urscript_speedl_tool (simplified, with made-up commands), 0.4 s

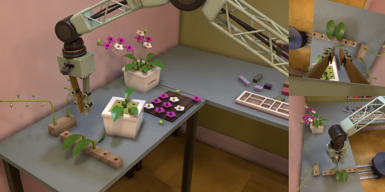R -243 729 1207, 7 100 0, -85 6 52, 22. Camera 921, 0 49 87, 100 -1 0

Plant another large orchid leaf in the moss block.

speedl(in_tool([0.071, -0.003, 0.111, -0.06, -0.61, 0.19]), a=5)
rq_move(223)
